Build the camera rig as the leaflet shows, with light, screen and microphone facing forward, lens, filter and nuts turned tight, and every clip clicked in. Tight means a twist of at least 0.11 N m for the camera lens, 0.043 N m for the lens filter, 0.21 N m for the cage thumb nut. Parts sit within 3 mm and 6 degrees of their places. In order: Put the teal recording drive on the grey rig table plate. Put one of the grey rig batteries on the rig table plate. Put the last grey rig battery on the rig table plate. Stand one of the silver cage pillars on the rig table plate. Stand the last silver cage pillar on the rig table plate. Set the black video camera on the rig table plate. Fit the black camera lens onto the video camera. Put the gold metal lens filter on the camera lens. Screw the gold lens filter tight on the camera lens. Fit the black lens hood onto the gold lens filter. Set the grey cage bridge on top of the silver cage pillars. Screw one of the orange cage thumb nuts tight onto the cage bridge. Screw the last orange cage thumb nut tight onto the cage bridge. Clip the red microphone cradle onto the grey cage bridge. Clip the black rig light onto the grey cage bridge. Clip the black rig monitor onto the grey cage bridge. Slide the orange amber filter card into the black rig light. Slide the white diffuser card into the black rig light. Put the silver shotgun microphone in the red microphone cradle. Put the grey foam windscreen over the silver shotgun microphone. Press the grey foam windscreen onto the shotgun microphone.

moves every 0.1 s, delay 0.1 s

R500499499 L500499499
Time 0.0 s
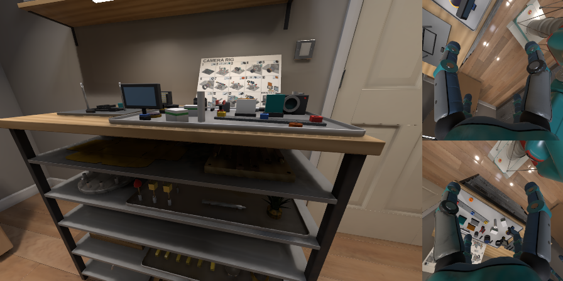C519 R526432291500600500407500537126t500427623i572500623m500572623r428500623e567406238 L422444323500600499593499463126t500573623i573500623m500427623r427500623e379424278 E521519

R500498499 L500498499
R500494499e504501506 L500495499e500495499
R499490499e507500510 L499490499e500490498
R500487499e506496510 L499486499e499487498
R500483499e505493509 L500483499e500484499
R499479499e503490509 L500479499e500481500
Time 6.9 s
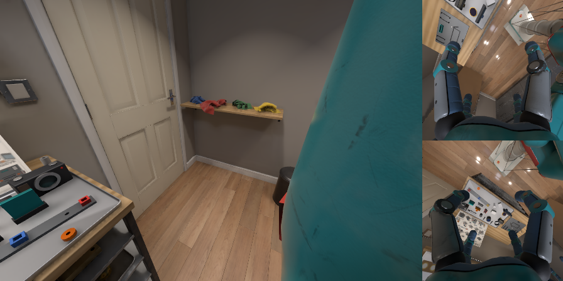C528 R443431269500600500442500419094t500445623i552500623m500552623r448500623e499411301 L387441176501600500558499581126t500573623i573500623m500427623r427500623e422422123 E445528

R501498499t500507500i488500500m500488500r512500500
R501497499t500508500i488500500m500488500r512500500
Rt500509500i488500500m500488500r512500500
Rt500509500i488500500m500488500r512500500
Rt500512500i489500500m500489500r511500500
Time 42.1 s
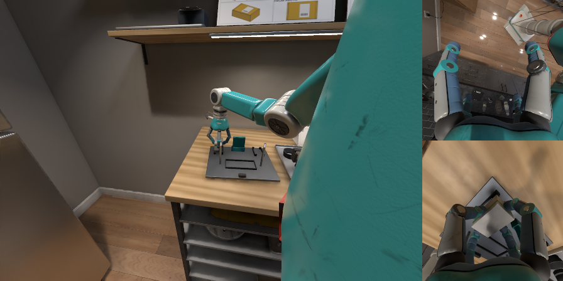C528 R509582398498600501600502490031t500477621i533500623m500521621r467500622e550528337 L387441176501600500558499581126t500573623i573500623m500427623r427500623e421422123 E445528

R501503499
R501503499
R501504499
R501503500
R500503500
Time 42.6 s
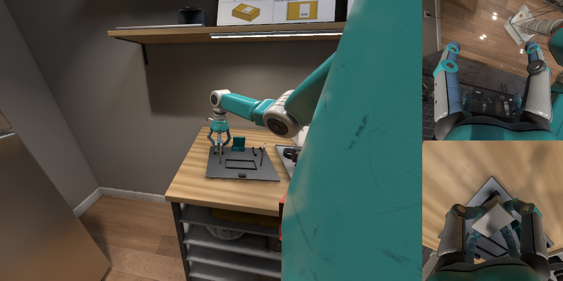C528 R509585398499600500600501490031t500477621i533500623m500521621r467500622e549528337 L387441176501600500558499581126t500573623i573500623m500427623r427500623e421422123 E445528

R501503499
R501502499
hold
hold
hold
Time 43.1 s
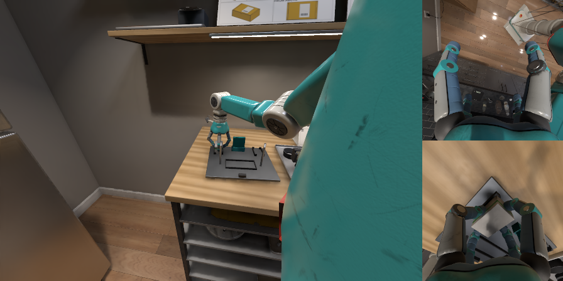C528 R509587398499600500600501491031t500477621i533500623m500521621r467500622e548529336 L387441176501600500558499581126t500573623i573500623m500427623r427500623e421422123 E445528

R501500500
R501502500
R501503500
R501505499
R501507499
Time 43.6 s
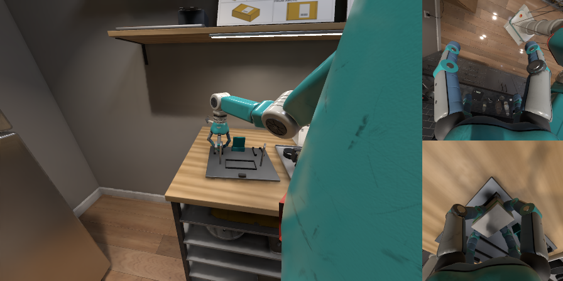C528 R509587398499600500600501491031t500477621i533500623m500521621r467500622e548528337 L387441176501600500558499581126t500573623i573500623m500427623r427500623e421422124 E445528

R501509499
R501512499
R501514499
R501515500t500528482i452500466m500463471r548500467
R501500501
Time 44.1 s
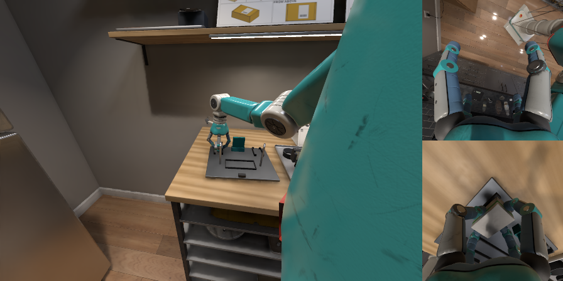C528 R509588399499600501600501491031t500477620i533500622m500521620r467500622e547528338 L387441176501600500558499581126t500573623i573500623m500427623r427500623e421422124 E445528

hold
hold
hold
hold
hold
